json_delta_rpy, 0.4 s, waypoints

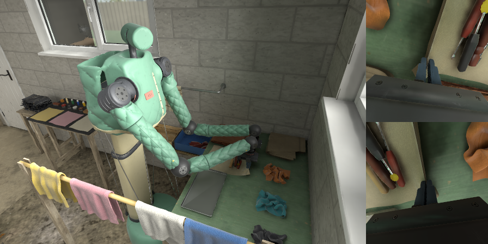R 733 202 847, 2 0 -100, 100 0 2, 2. L 737 355 847, 2 0 -100, -100 0 -2, 6. Base. Camera 836 -1029 1974, -37 77 -53, 92 40 -6

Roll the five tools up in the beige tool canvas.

{"right": {"position": {"x": -14.8, "y": -0.1, "z": 16.5}, "rotation": {"roll": -0.3, "pitch": -2.2, "yaw": 0.0}, "grip": 0.04}, "left": {"position": {"x": -14.5, "y": 0.5, "z": 16.5}, "rotation": {"roll": 0.2, "pitch": -2.1, "yaw": 0.0}, "grip": 0.04}}
